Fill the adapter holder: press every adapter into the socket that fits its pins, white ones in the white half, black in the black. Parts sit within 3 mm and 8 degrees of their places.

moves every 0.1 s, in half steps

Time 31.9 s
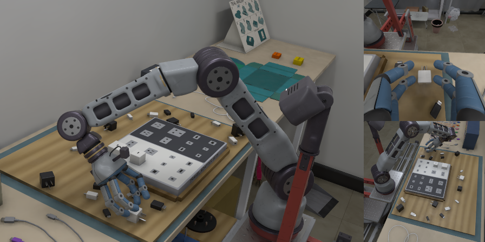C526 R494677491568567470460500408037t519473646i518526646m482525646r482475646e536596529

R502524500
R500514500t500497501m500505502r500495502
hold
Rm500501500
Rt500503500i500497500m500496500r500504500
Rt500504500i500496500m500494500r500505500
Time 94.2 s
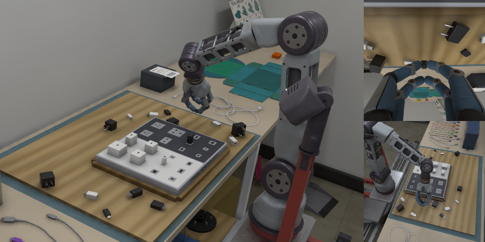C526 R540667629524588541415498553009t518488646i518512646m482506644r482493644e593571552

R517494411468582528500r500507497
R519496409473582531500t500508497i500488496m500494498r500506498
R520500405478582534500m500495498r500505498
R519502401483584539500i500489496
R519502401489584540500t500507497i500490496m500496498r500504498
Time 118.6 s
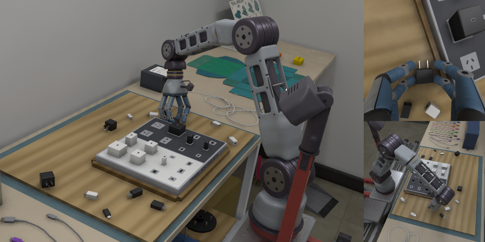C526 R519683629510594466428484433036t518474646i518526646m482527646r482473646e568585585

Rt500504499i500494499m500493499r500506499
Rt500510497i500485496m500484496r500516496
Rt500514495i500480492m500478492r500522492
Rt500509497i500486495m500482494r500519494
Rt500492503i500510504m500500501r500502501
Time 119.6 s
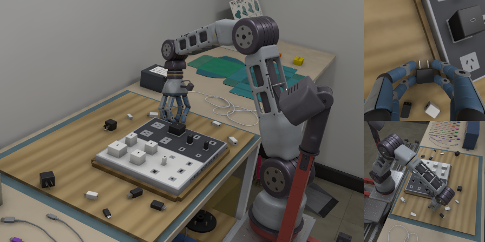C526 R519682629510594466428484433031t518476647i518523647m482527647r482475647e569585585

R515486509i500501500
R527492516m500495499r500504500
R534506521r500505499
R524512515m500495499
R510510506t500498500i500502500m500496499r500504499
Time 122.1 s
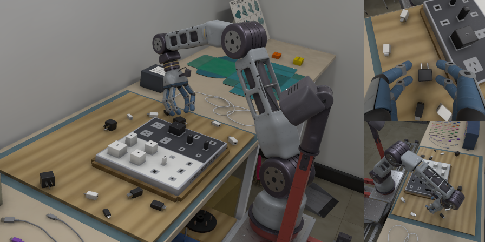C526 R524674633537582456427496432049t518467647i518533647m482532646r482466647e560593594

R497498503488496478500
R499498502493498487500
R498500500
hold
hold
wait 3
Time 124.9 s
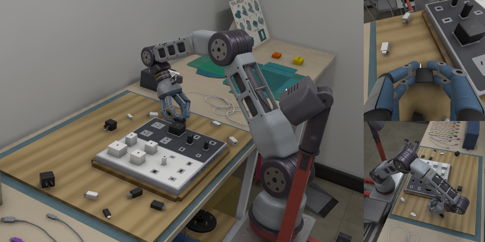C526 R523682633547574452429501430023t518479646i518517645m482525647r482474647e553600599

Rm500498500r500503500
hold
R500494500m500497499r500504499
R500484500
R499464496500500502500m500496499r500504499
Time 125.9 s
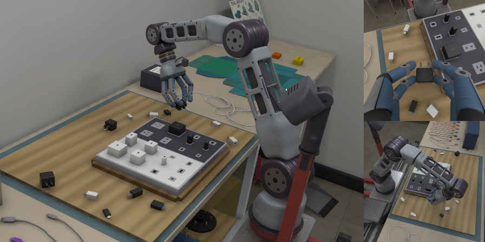C526 R522660625538585465432501427031t518476646i518523647m482526647r482475647e564586583

R492454409541486548500r500506499
R490474401544486553500
R490492400545486557500m500494498
R490506401543484559500m500493498
R489520406539484558500
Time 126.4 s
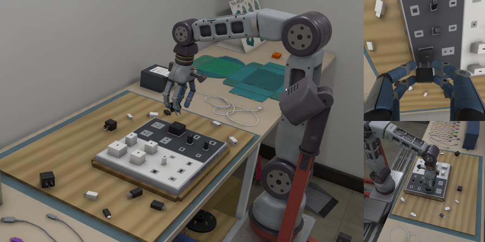C526 R518655601493600506442501418031t518476646i518523647m482525647r482475647e599570547

R489530412537486557500r500507498
R490538424531488550500m500493498
R490540441524490539500
R492538461515492527500m500492498r500508498
R496530476508496517500
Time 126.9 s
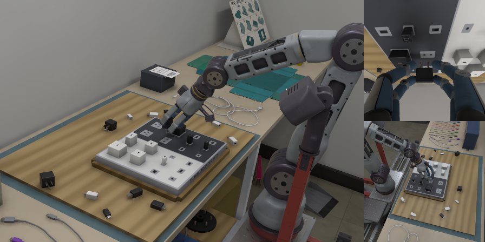C526 R515664583454584527451501413031t518476646i518523647m482525647r482475647e624572537

R497522488502498508500
R497512497
R500506500
Rm500491498r500509497
hold
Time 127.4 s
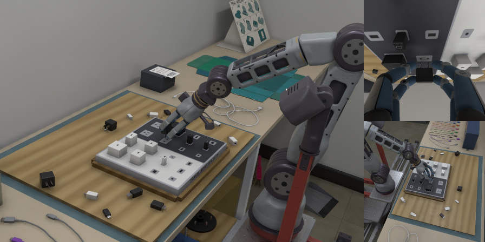C526 R514668582451582528451500413031t518476646i518523647m482525647r482475647e624572537

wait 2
Rm500490498
hold
Rr500509497
Rm500490497
R500504500502500500500r500510498
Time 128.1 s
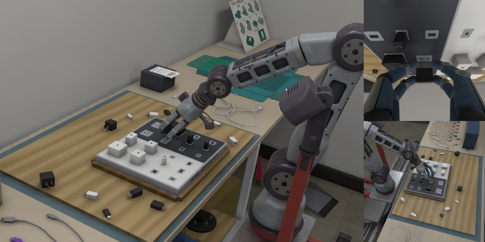C526 R514668582451582528451500413031t518476646i518523647m482525647r482475646e624572537

R500512500m500489497r500510498
R500516498
R501516498502500500500
R502514500m500489497
Rr500511497
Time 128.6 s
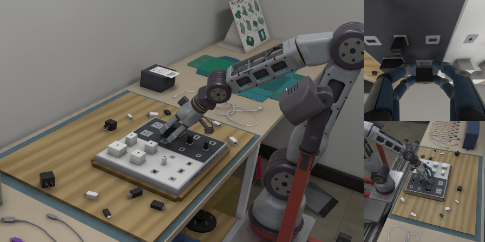C526 R514671582451582529451502413031t518476646i518523647m482525647r482475647e622572538

R500502502497500495500
R500500502492502485500
R500498500488502476500r500512497
R502498500485500471500
R500498500482500469500
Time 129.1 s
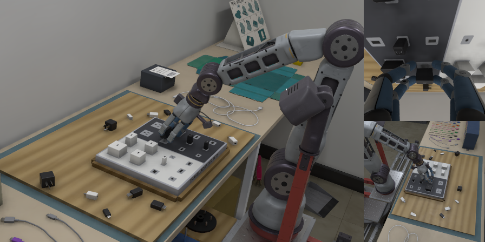C526 R515671581464591522451502413031t518476646i518523647m482525647r482476647e616571540

R500498500482500467500m500488496
R500498500481500465500
R498498500481502465500
R498500500485502473500m500487497
R500502500490500486500r500512497
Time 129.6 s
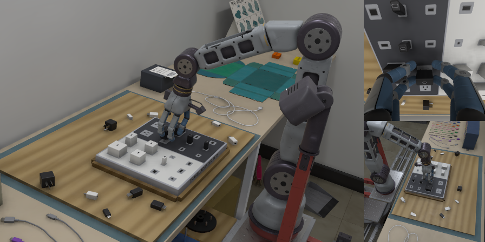C526 R515670581491599507451502413031t518476646i518523647m482525646r482476647e602570545

R502502500497500495500
hold
hold
hold
R502510500i500499500m500495499r500505499
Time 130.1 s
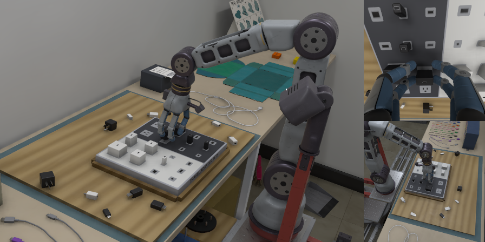C526 R515670581493600506451502413031t518476646i518523647m482525647r482476647e600570545

R502518500t500504499i500493498m500492498r500508498
R502520500t500509498i500486496m500486496r500514496
R502518500t500514496i500481493m500479493r500521493
R502520500t500510497i500486495m500480494r500520494
R500520500t500494502i500510503m500497500r500503500
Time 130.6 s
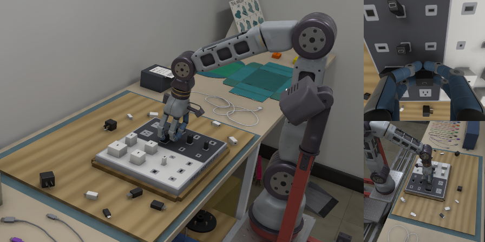C526 R516674581492600506451502413001t518489643i518506641m482524646r482476646e599570546

R500516500m500497501r500503501
Rt500490503i500515505
R502508500t500493501i500510502m500500501r500501501
R502500500t500492500i500510500m500503500r500497500
Rt500491500i500510500m500507500r500494500
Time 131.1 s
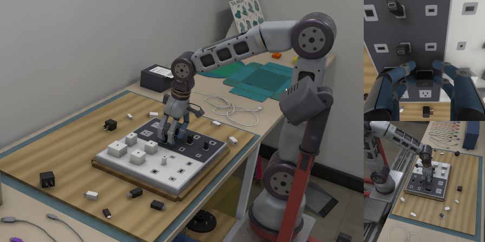C526 R516674581493600506451502413036t518474647i518526646m482527647r482473647e599570546

Rm500507500r500493499
Rm500505500r500495500
Rm500501500r500498500
hold
hold
R499488502500502498500
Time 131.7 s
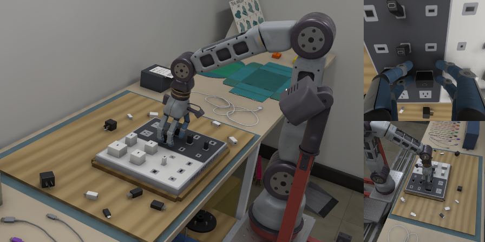C526 R516674581493600506451502413046t518469647i518531646m482532647r482468647e599570546

R493476504499504496500
R480466509494516493500
R461462516488532486500r500501500
R441468527483550480500
R427478537475562475500m500499500
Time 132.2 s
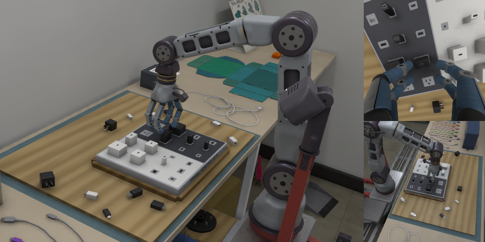C526 R506665585506600495428501430046t518469647i518531646m482532647r482469647e588571551

R418488543470568477500i500499500
R414494546464572480500t500501500r500501500
R415498550461572485500
R418502551460572489500
R420508553458572496500
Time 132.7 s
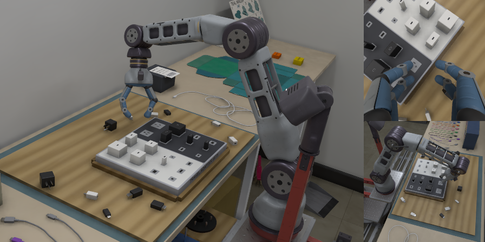C526 R484664596506590457401501489045t518470647i518530646m482531647r482469647e559584571

R423512554459572500500
R428516553460570506500
R433520547464566511500
R448524540472556511500
R460526530480542511500
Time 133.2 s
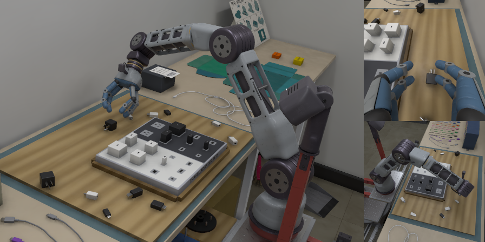C526 R466668608470572437410501544045t518470647i518530646m482531647r482469647e553594588

R474524519488528509500
R486520512493518506500
R495514505497508503500
R499508502
hold
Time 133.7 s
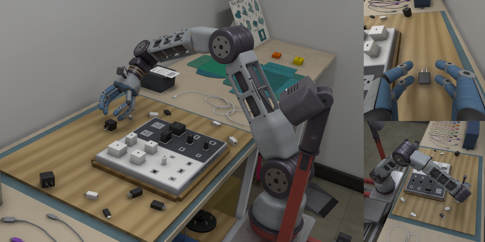C526 R463672610460567437416500554045t518470647i518530646m482531647r482469647e553596590

hold
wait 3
R500516498t500503500i500497500m500496500r500503500
R500530498t500504499i500494499m500493498r500507498
R500538500t500501500i500499500m500498500r500502500
R502536500t500502500i500498500m500497500r500503500
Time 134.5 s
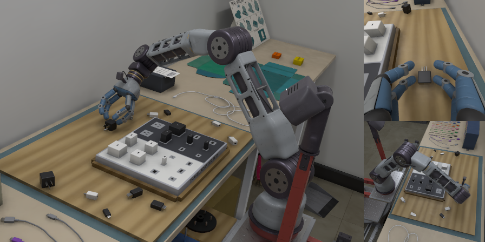C526 R463677610460567437416500554038t518473646i518527646m482526646r482474646e552597591

R500526500t500500501i500500501m500501501r500499501
R500512500
Rm500501500
hold
Rt500502500i500498500m500498500r500502500
Rt500506500i500495500m500495500r500506500
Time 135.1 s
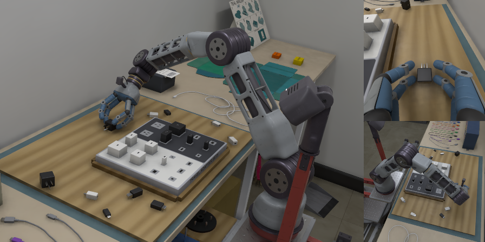C526 R463681610460567437416500554036t518474647i518526647m482526647r482474647e551598592

Ri500495500
Rt500502499i500498499m500498499r500502499
Rt500505498i500492498m500492498r500508498
Rt500508497i500487496m500486496r500513496
Rt500511497i500484495m500483495r500517495
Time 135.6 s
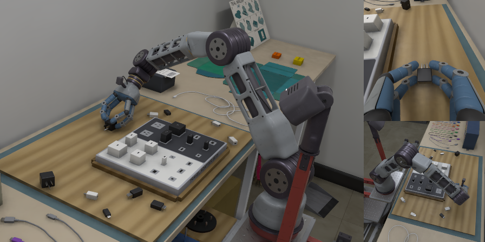C526 R463681610460567437416500554015t518483645i518515644m482522646r482478646e551598592

Ri500489496
Rt500494502i500509503m500499500r500501500
hold
Rr500501500
Rt500497501m500497500r500502500
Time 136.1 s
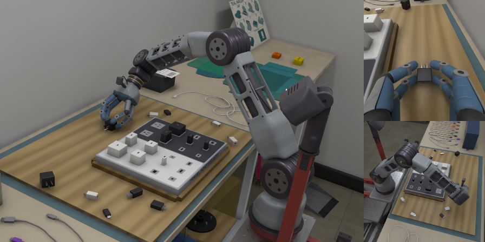C526 R463681610460567437416500554024t518480646i518520646m482523647r482477647e551598592

Rr500503500
R500498500m500496500
R500490500r500504499
R501476498502496500500
R507456494507488496500m500496499r500505499
R511442487517478492500m500495499
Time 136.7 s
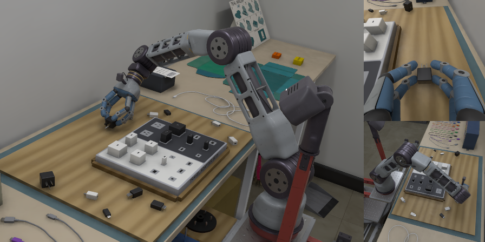C526 R463676609463569438414500550026t518479646i518521646m482523647r482478647e552596591

R523442476534460486500
R535454465547444482500m500494498r500505498
R545468458558434486500
R551480457564430492500r500506498
R555490458566428500500m500494498
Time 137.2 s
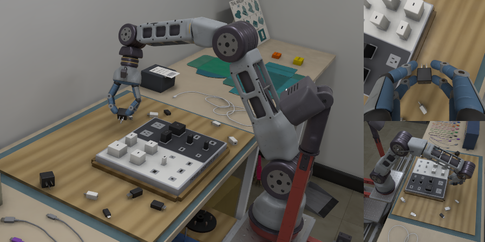C526 R474666601498594466400498502026t518479646i518521646m482522647r482478647e554587574

R558496459566426509500
R563500462564426517500r500507498
R564504466562428526500m500494498
R563508470556430534500r500508498
R557508474546434536500m500493498
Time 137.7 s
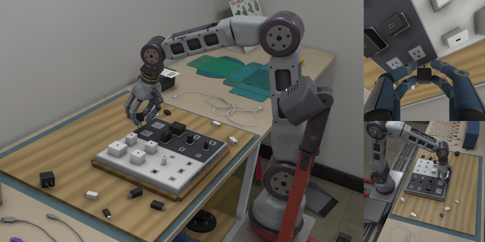C526 R490666594483597520422499438026t518479646i518521646m482522647r482478647e584572551

R549508480535444535500
R538508487526456531500r500508498
R525506492516470523500
R516504496510482514500m500492498r500509498
R508502498504490507500
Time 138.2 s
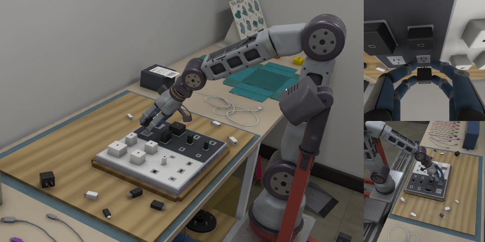C526 R498668590451583528450500413026t518479646i518521646m482522647r482478647e606570543

R504502499
hold
R500500500500500500500m500491497
Rr500509497
hold
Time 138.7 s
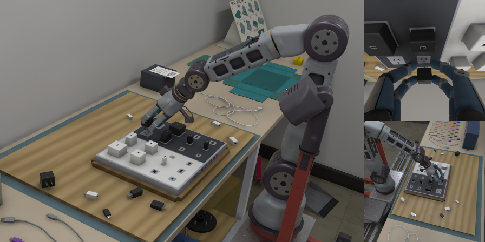C526 R499668590450582527452499412026t518479646i518521646m482522647r482478647e607570543

Rm500491497r500510497
Rm500490497
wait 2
R498506500r500510497
R499514502502500500500m500489497
R499518502
R500516500r500511497
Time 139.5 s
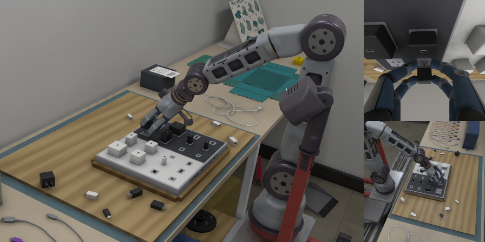C526 R498671591450582528452500412026t518479646i518521646m482522647r482478647e605570544

R500510500
R500504500
R500500502496502491500
R500498500489502480500m500488496r500511496
R498498500485500473500
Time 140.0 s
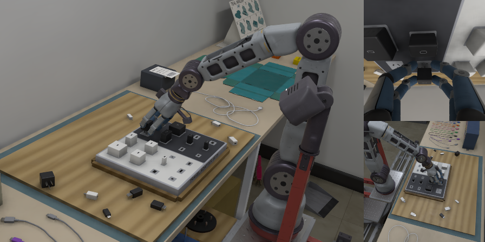C526 R499671590458588524451500413026t518479646i518521646m482522647r482479647e602570545

R498498500482498469500
R498496500482500467500
R500496500482500467500m500488497r500512496
R498498500482500467500
R499500502482500467500
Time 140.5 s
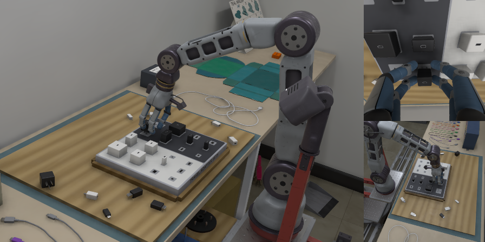C526 R499671590486599508451500413026t518479646i518521646m482522647r482479646e589571550

R498500500488500478500m500487496
hold
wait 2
Rm500486496
Rr500513497
hold
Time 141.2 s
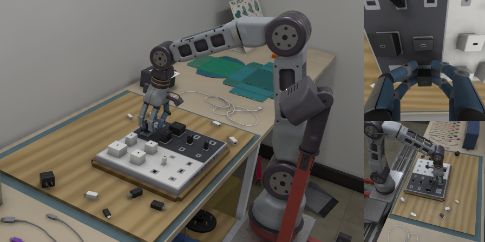C526 R499671590492600505451500413026t518479646i518521646m482522647r482479646e584572553

hold
hold
R502510500m500495499r500505499
R502518500t500504499i500494499m500492498r500508498
R502520500t500509497i500487496m500485495r500515495
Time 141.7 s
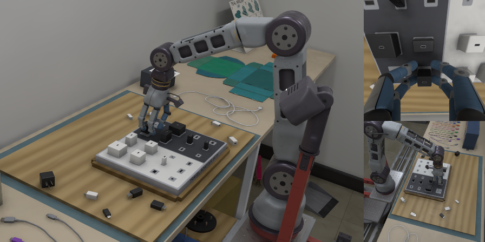C526 R499672590492600505451500413025t518480646i518520646m482522647r482478647e584572553

R500520500t500514495i500480492m500478491r500523491
R500520500m500478492
R502518500t500504498i500494497m500481493r500519493
R502516500t500490504i500514506m500497501r500503501
Rt500488504i500516506m500499501r500501501
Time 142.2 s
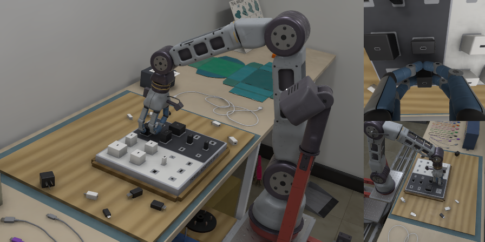C526 R499674590491599505451500413001t518489643i518506641m482521646r482479646e583572553

R500508500t500487504i500518505m500503501r500498501
R500504500t500489502i500514502m500507501r500494501
R500502500t500491500i500510500m500508500r500492500
Ri500506500
Ri500503500m500502500r500497500
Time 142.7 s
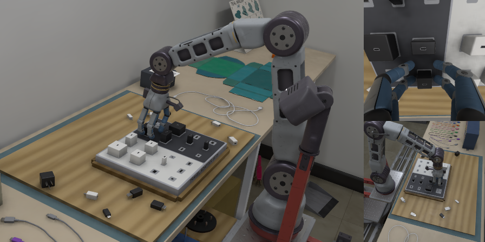C526 R499675590492600505451500413039t518472646i518527646m482529647r482471647e583573553

hold
Rm500499500r500501500
hold
R500498500
R500488500
R500476502500504500500
R499462511500518502500
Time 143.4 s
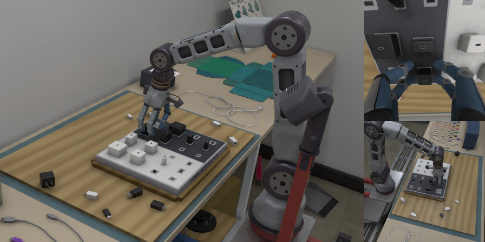C526 R499671590492600505449500414041t518471646i518528646m482529647r482471647e584572553

R495454520503534503500t500501500m500499500r500501500
R492460533505560505500t500502500i500496499m500495499r500505499
R488472542506582507500t500506499i500490498m500490498r500511498
R485484549508594506500t500502500i500498500m500498500r500502500
R487490548512598505500t500503500i500497500m500496500r500504500
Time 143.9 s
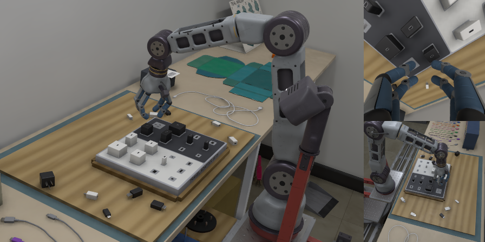C526 R496663601494599516407500464032t518475646i518523646m482523646r482477646e583573554

R487494547513600503500t500507499i500492499m500491498r500509498
R486496543513600501500t500501501i500500501m500499501r500501501
R485502541512602499500t500501500i500499500m500498500r500502500
R485502539512602497500t500499501i500503501m500503501r500496501
R482504537511600493500
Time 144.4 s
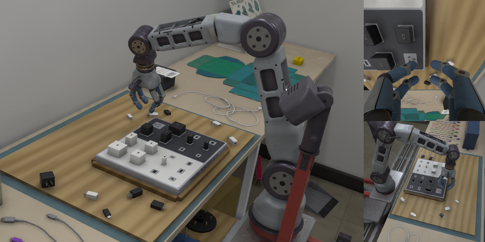C526 R493662612515596523416500554027t518478646i518521646m482520646r482480646e569577560

R480504538510600491500i500500501r500499500
R478506536508600492500t500501500i500498500m500498500r500503500
R478508536506600490500t500505499i500492498m500492498r500509498
R476510535503600489500t500501500i500498500m500499500r500501500
R474512537501600487500i500502500m500502500r500498500
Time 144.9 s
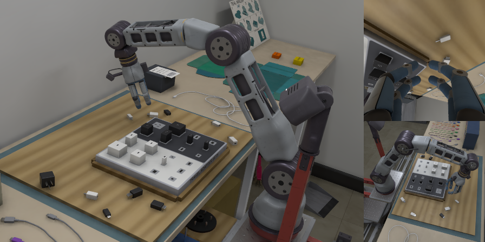C526 R488664621538593502494500600021t518481646i518517646m482517645r482483646e548591573

R472514538499598488500i500504501m500504501r500495501
R470518538497598488500m500503501
R472520538496596491500
R474524537496590491500
R477524530494574493500
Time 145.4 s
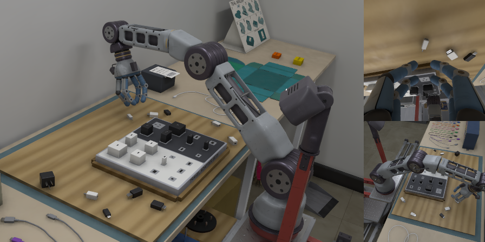C526 R480669630533588466572500569025t518479646i518520646m482520647r482479646e536612593

R481526523495556495500
R489520515497538497500
R494520510498522499500
R497514505498510500500
R499510502
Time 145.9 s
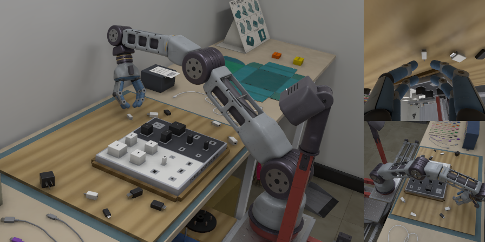C526 R478674633525586456587500549025t518479646i518520646m482521647r482479646e535618600

hold
hold
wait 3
R500516500t500503500i500497500m500497500r500503500
R500530502502500500500t500504499i500494498m500494498r500506498
R500540502t500501500i500499500m500499500r500501500
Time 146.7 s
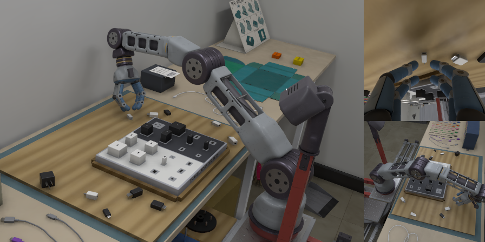C526 R478677633525587457587500549021t518482646i518518646m482518646r482481646e535618600

R500538500t500501500i500498500m500498500r500502500
R500526500t500506498i500492497m500491497r500508497
R500512500t500500501i500500501m500500501r500500501
Rt500499501m500502501
Ri500505502
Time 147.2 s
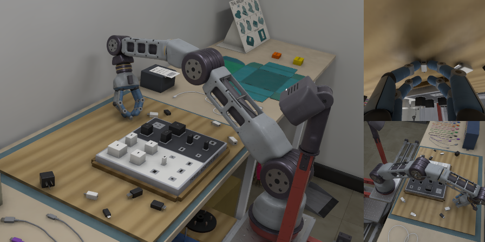C526 R478683633525587457587500549014t518485646i518515646m482515646r482484646e535619601

Rt500499501i500501501m500500501r500500501
Rt500503501i500497501m500495500r500505500
Rt500508497i500488496m500486495r500514495
Rt500518492i500474488m500474487r500527487
Rt500521489i500470483m500471484r500529484
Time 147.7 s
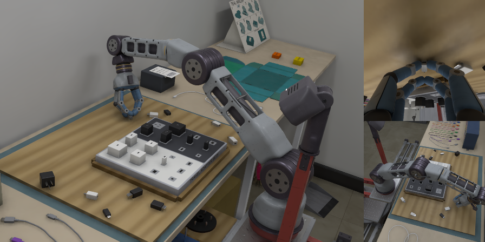C526 R478683633525587457587499549008t518488645i518512645m482506643r482495643e535619601

Rt500515493i500477489m500484492r500516492
Rt500508497i500488495m500494498r500506498
Rt500504499i500493498m500500501r500500501
Rt500504499i500494498
R500500500i500493497m500498499r500502499
R500490498t500505498i500492497
R501476498t500504499i500494499m500500499r500500499
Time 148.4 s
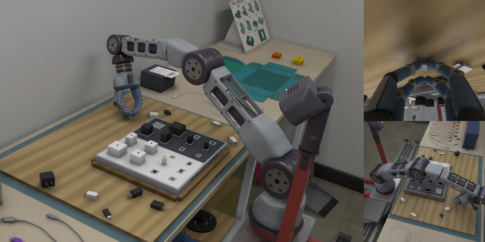C526 R478681633525587457587499549009t518487646i518512646m482507644r482493644e535619601

R506452490502498501500t500503499i500497499m500502501r500498501
R511434479507494504500
R523426453515490509500i500496498
R535430432522486513500
R543442415527484518500
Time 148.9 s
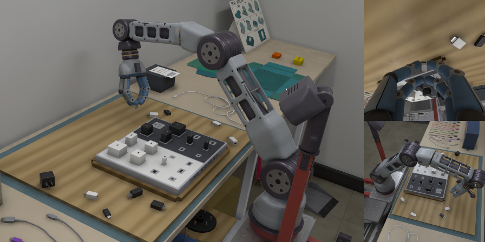C526 R483665622521593471583500556010t518487646i518513646m482509645r482492645e544600588

R549460408530482520500
R555474398530480523500
R560484391533478525500t500504498i500494498m500498499r500502499
R563492388531476527500i500493498
R563500388530476530500t500505499m500497499r500503499
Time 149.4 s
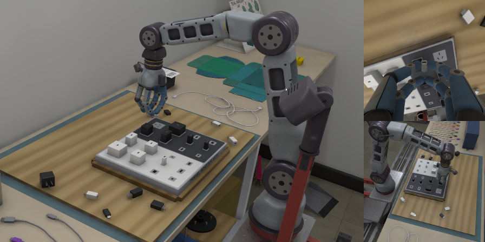C526 R498660595500600501570499572009t518487646i518513646m482508644r482493644e577574558

R562508390528478532500t500506498i500492497m500497499r500503499
R562512392528478532500i500491497m500496499r500504499
R561518394527478533500i500492497m500498499r500502499
R558522399523478534500t500504499i500493498m500499500r500501500
R550526411517480529500t500503499i500495498m500501500r500499500
